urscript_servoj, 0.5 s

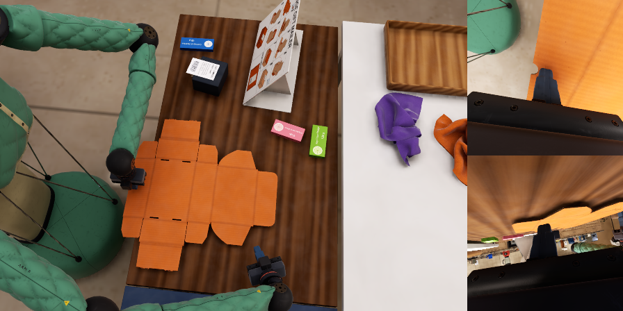R joints 67 29 -84 47 -46 83 -106, 927 -191 55, -32 76 -57, -92 -38 0, 0. L joints 48 33 -86 125 -131 94 0, 465 4 9, 1 0 -100, 100 1 1, 0. Torso joints 739. Base. Camera 876 -509 1480, -4 42 -91, 99 11 0
servoj([1.1680, 0.5014, -1.4615, 0.8255, -0.8073, 1.4415, -1.8586]) # right
rq_move(255) # right
servoj([0.8368, 0.5738, -1.5087, 2.1857, -2.2887, 1.6354, 0.0034]) # left
rq_move(255) # left
set_torso([0.739])
set_base([0.000, 0.000, 0.0000])

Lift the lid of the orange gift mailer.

servoj([1.1680, 0.5009, -1.4612, 0.8246, -0.8068, 1.4420, -1.8591]) # right
servoj([0.8338, 0.5735, -1.5117, 2.1800, -2.2919, 1.6308, 0.0010]) # left
rq_move(254) # left
set_base([0.000, 0.000, 0.0001])
